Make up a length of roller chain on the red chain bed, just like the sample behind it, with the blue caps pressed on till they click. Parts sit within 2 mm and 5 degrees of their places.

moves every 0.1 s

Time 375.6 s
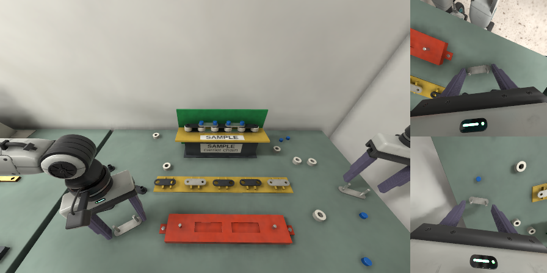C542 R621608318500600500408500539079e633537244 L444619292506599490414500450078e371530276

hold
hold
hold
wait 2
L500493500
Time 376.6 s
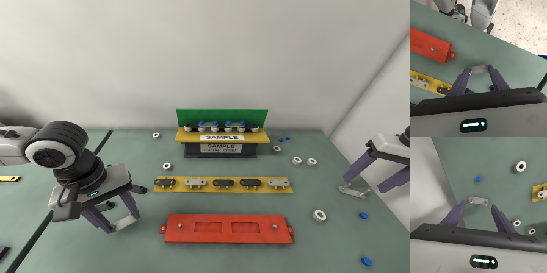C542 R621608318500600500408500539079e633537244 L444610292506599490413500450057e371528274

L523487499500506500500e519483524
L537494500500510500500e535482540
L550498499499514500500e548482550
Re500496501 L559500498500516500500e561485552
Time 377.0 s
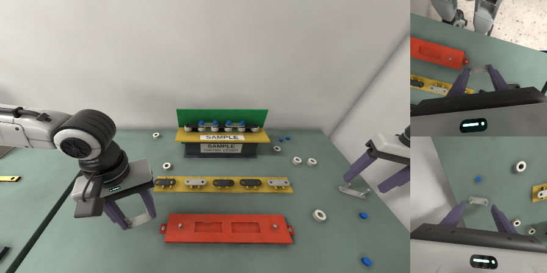C542 R621608318500600500408500539079e633537244 L459606291503599489407499463057e385520290

L565500497500517499500e568490547
L566500497500518498500e570494538
L563501498500517498500e568499528
L554502498500514499500
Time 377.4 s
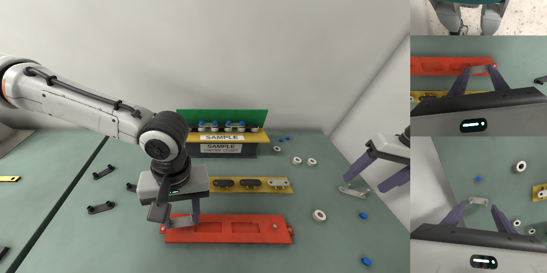C542 R621608318500600500408500539079e633536244 L487607290500599488401499489057e416517308

L543503499500511499500
L528509499500508498500
L515514500
L505514501500501499500
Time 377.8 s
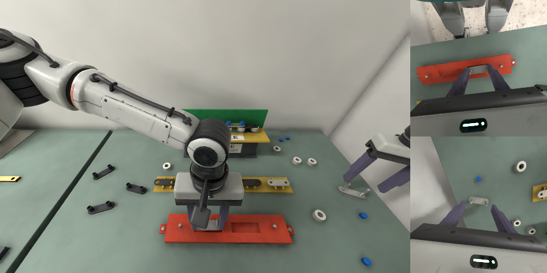C542 R621608318500600500408500539079e633536244 L501611290500599488400500501057e431521312

L501509501
L500505501
hold
L500500500
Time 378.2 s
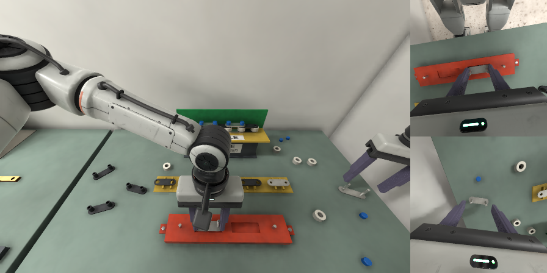C542 R621608318500600500408500539079e633536244 L501613290500599488400500501057e431522312

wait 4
L500501501
L499503501
L498503500
L498502499501500500500
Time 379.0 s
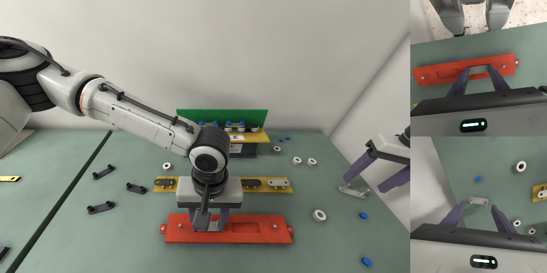C542 R621608318500600500408500539079e633536244 L500614290500599488400500501057e431522312

L499501498
L500501498
L502501498
L503501499
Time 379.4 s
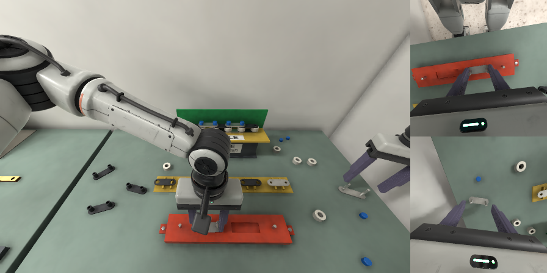C542 R621608318500600500408500539079e633536244 L500614290499599489400499501057e431522312

L503501500
L502500501
L501500502
L500500502
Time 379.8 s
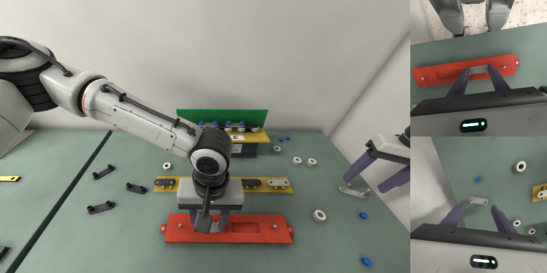C542 R621608318500600500408500539079e633536244 L501614290499599488400500501057e432522312

L500501501
L500502500500500500500
L500502499
hold
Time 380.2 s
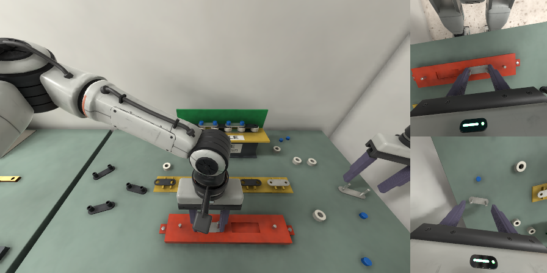C542 R621608318500600500408500539079e633536244 L501615290500599488400500501057e431523312

hold
R500505500500499500500 L500501500500500500510
R500510500 L500501500500500500509
R500518500
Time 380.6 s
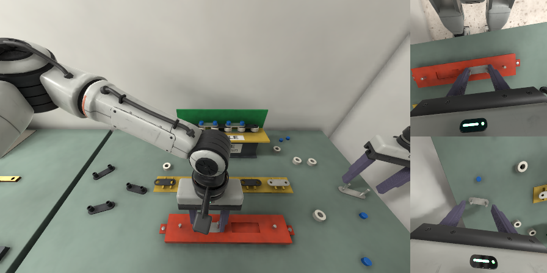C542 R621610318500600500408500538079e633536244 L501615290500599488400500501057e431523312

R499523500
R500520500
R500513500
R500506500
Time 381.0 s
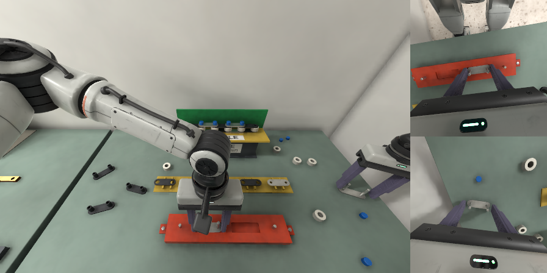C542 R621618318500600500408500538079e633538245 L501615290500599488400500501066e431523312

hold
hold
R500500500500500500466
hold
hold
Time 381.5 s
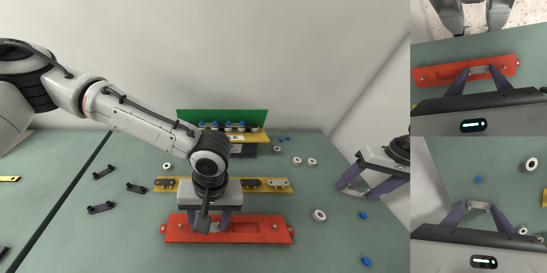C542 R621619318500600500408500538067e633538245 L501615290500599488400500501066e431523312

hold
hold
hold
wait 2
R500494500 L500493500
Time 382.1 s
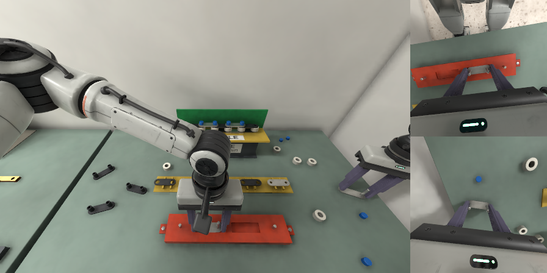C542 R621619318500600500408500538058e633538245 L500615290500599488400500501066e431523312

R500485500 L500486500
R499472500 L499478500e496485496
R496464499500499500500 L496474500500500500517
R487466496500498500500 L489480502500499500500
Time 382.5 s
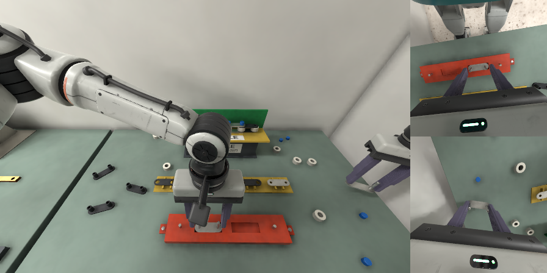C542 R619606318500600501407500537058e633536244 L499605290500599489400500501066e429518311

R476474493500497500500 L479490504501498500500
R462486489499496500500 L464497507501496500500
R450495486499494500500 L451500509502495501500
R441499483500493500500 L442500511502494501500e441498477
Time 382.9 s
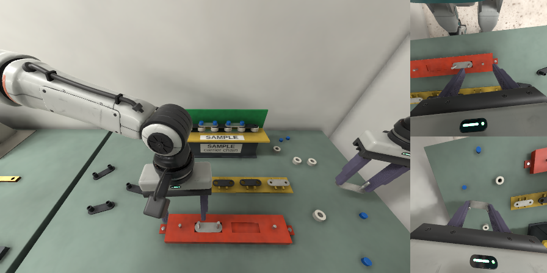C542 R601601313501600501405501530058e633535244 L482604293501600491400500495083e413516306

R438500482500493501500 L438500512503493500500
R436500482499492501500e494495520 L436500512503493501500
R435500482499492501500e491492526 L435500512502493502500
R436500482500493501500 L435500512502493501500
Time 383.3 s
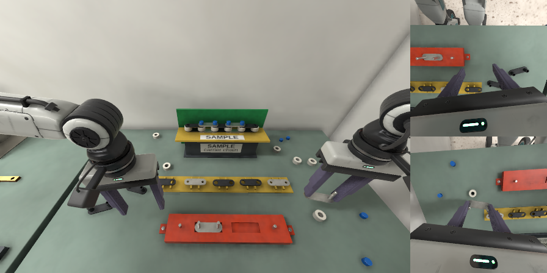C542 R570601304501600501402500518058e628532256 L451603299502600495402501482083e378522283

R436500481499493501500 L434500512503493501500
R436499481499492501500 L435502512503494502500
R436500482500492501500 L438504512502494503500
R438501482500493501500e463490546 L448509510502494503500
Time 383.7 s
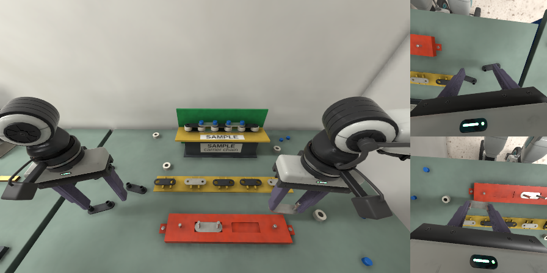C542 R546601296501600501400501508058e619530271 L428605303501600499403501474083e366531264

R442502483499493501500 L459514508502496502500
R452507486499494501500 L473514505501498502500
R464513490500496501500 L486510503
R479520495500498501500 L495504502500499501500
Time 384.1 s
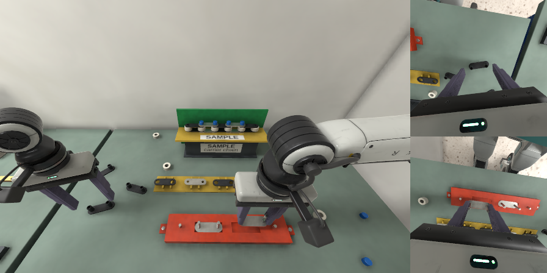C542 R527605291501600500400501501058e603529286 L418610305500600500404500472083e362537254

R490524498500499501500
R497520499 L500500500
R499512500
R500505500
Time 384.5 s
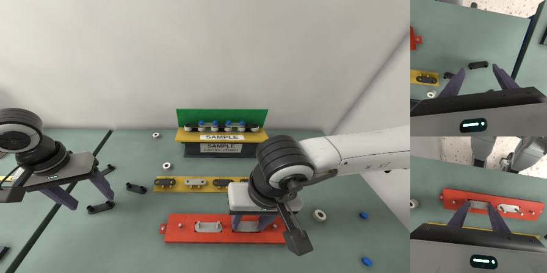C542 R526612290500600500400500500058e600534289 L418610305500600500404500471083e362537254

hold
hold
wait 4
R500502501
R500504502
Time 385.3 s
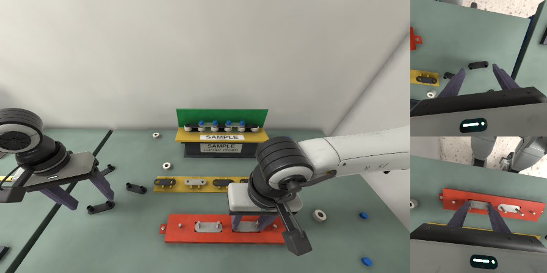C542 R526613291500600500400500500058e600535289 L418610305500600500404500471083e362537254

R499503501
R498502499
R498501498
R500501497
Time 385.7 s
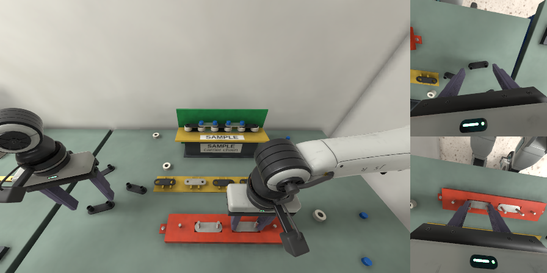C542 R526614291500600501400500501058e600535289 L418610305500600500404500471083e362537254

hold
R502501498
R502500500
R502500501
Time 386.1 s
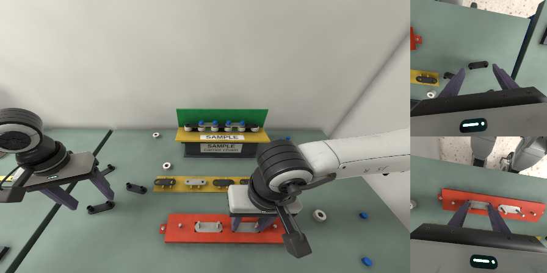C542 R526614290499600500400499500058e601535289 L418610305500600500404500471083e362537255

R501500502
R500500502
R500501501
R500502500
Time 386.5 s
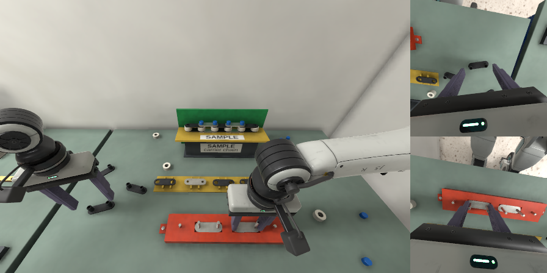C542 R526614291500600500400500500058e600535289 L418610305500600500404500471083e362537255

R500502499
hold
hold
R500500500500500500510 L500504500
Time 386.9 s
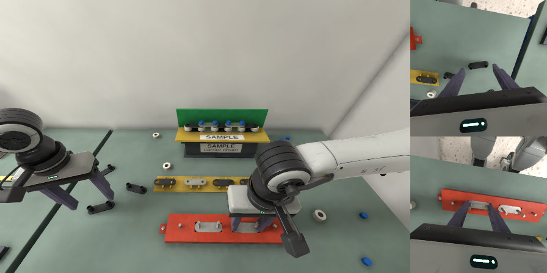C542 R526615290500600500400500500058e600536289 L418610305500600500404500471083e362537255

R500500500500500500509 L501509500
L500516500
L500520501501500500500
L500518500
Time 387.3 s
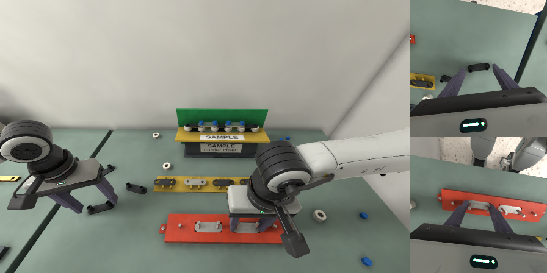C542 R526615290500600500400500500067e600536289 L418617305500600500404500471083e363537255

L500512500
hold
L500501500
L500500500500500500467
hold
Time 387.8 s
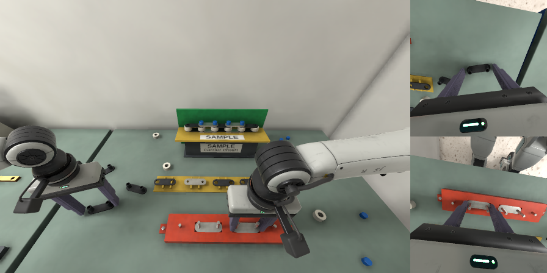C542 R526615290500600500400500500067e600536289 L418619305500600500404500471083e363537256

hold
hold
hold
hold
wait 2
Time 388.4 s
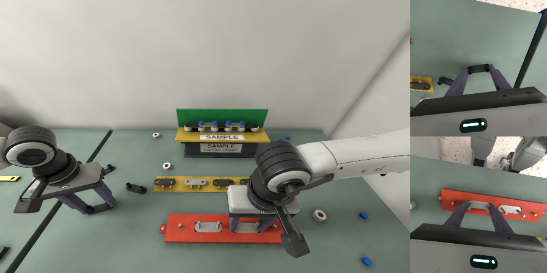C542 R526615290500600500400500500067e600536289 L418619305500600500404500471063e363537256

R500494500 L500493500
R500487500 L500485500
R500479501 L501473500
R502475502500501500481 L504464500
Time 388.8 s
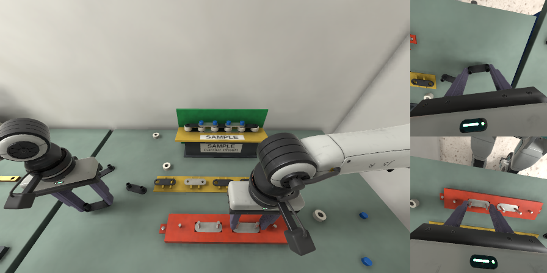C542 R526609290500600500400500500067e601533288 L418613305500600500404500471063e362537255

R509481506500502500500 L514466501500502500500
R517491512500505500500 L526475502500503500500
R529497522499508500500e522497482 L540487503499505500500
R538499529499511500500 L553495502499506500500
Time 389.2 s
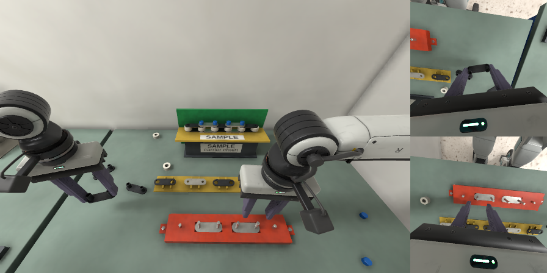C542 R533604296500600500400500508048e607530283 L429602306500600500403500475063e366531265

R546500535500514500500 L561499498500507500500e533474556
R550501538501515499500 L565500493500508499500e542475555
R552500539501515499500 L566500488500508498500e548479551
R552500540500515499500 L565500484500508498500e555484547
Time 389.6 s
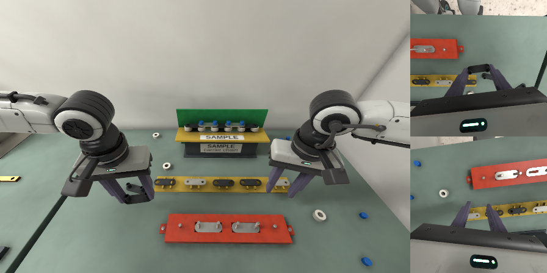C542 R554604312500600500404500529048e618531272 L456602303499600500401499486063e384520289

R552500540500515499500 L563501480500508499500e558487542
R551500539501515499500 L560501478500508499500e560490535
R551500539501515499500 L550503478500506498500e552494525
R551500539501515499500 L538505481500505498500
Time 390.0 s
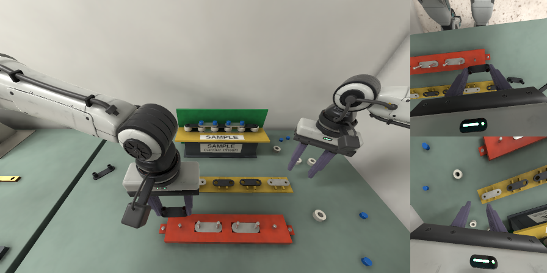C542 R577604329500600499413500550048e621532269 L481602294499600501400499497063e410516305

R550502539501515499500 L523505488
R547504538501514499500 L512503494499501499500
R539509532501512499500 L505501498
R530513524501509499500
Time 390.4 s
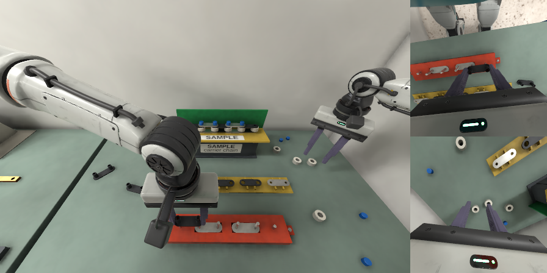C542 R597606344500600499426500567048e618534273 L488604290500600500400500500063e417516308

R519513516501506499500
R509510509
R502506504
hold
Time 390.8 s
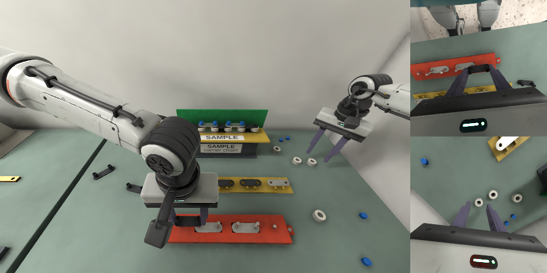C542 R603611349500600500429500571048e616537275 L488604290500600500400500500063e417516308

hold
hold
L500500500
L500501500500501500500
hold
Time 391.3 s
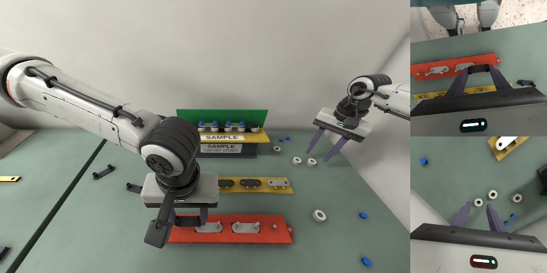C542 R603611349500600500429500571048e616537275 L488604290500600500400500501063e417516308

L500503500
L500505500
L500506500
L500505500
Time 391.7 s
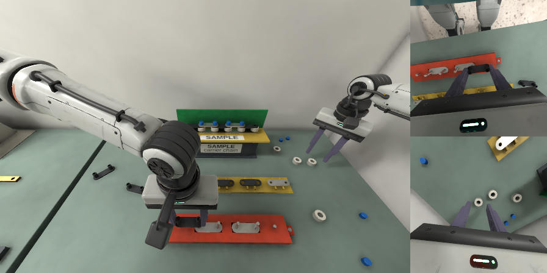C542 R603611349500600500429500571048e616537275 L488607290500600500400500501063e418518308

L500505500
L500505500
L500506500
L500506500
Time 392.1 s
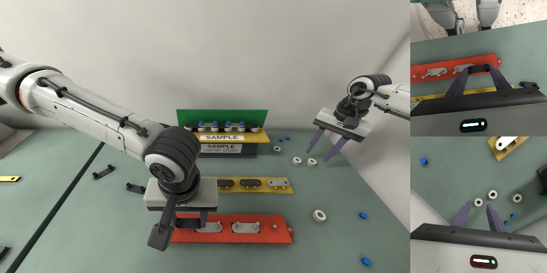C542 R602611349500600500429500571048e616537275 L488609291500600500400500501063e418519309

L500505500
L500505500
L500506500
L500506500
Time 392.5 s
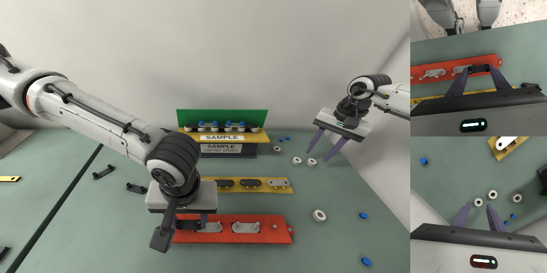C542 R602611349500600500429500571048e616537275 L488611290500600500400500501063e419520309

L500505500
L500505500
L500505500
L500505500
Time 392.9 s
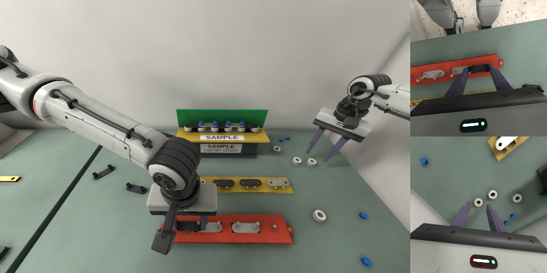C542 R602611349500600500429500571048e616537275 L488614291500600500400500501063e419522310

L500505500
hold
hold
L500500500500500500510
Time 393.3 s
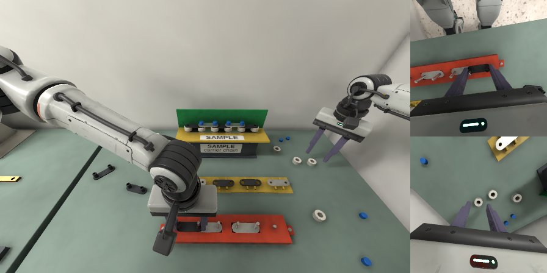C542 R602611349500600500429500571048e616537275 L488615290500600500400500501063e419523310

L500500500500500500508
hold
hold
hold
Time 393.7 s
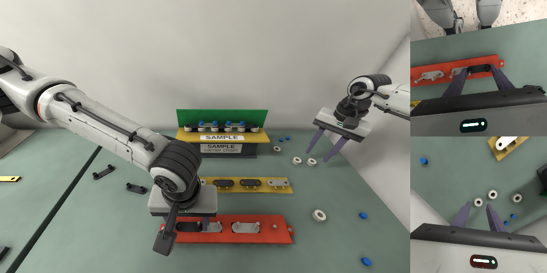C542 R602611349500600500429500571048e616537275 L488615290500600500400500501071e420523310

hold
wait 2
L500494500
L500486500
L499478501e495486495
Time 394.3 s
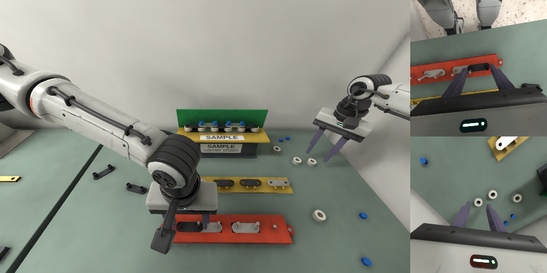C542 R602611349500600500429500571048e616537275 L488611291500600500400500501071e419521310

L497475502500501500505e493483493
L490482506500502500500
L481491512500503500500
R500500500500501500500 L467497520500504500500
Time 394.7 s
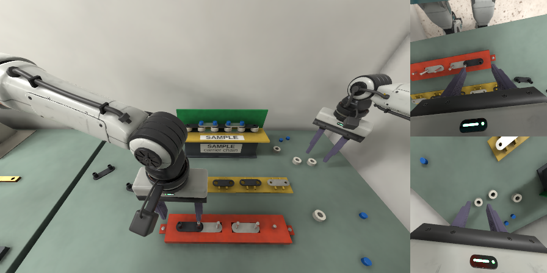C542 R602611349500600500429500571048e616537275 L481604294500600500400500505076e412517306

L457499527500506500500
L449500532500507501500
L445501535500508501500
L445502535500508501500e457510467
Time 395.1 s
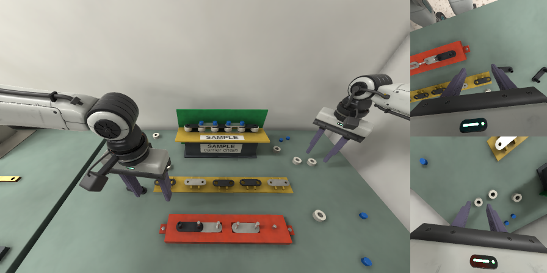C542 R603610349500600500430500571048e616537275 L456604310501600500401501517076e385523291

L447504533500508501500e467509470
L455508528501507501500
L465514522501505501500
L478514514
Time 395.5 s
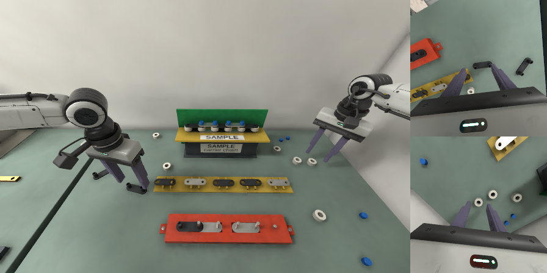C542 R603610349500600500430500571048e616537275 L441608319501600500403501524076e377527283

L489510508500501501500
L496505504
hold
L500500500
hold
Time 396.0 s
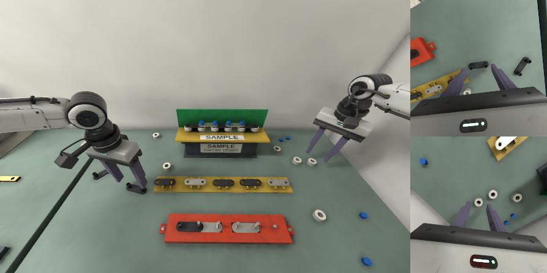C542 R603610349500600500430500571048e616536275 L440610321500600500403500525076e376528283

L500500500
L500504500
L500509500
L500515500
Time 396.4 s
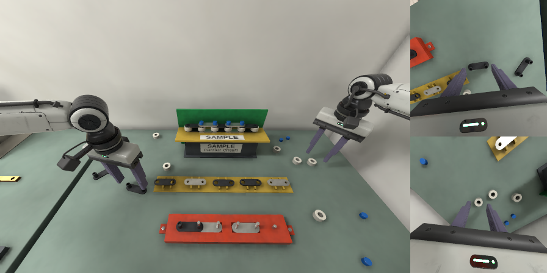C542 R603610349500600500430500571048e616537275 L439613321500600500403500525076e377529283

L500520500
L500518500
L500512500
L500505500
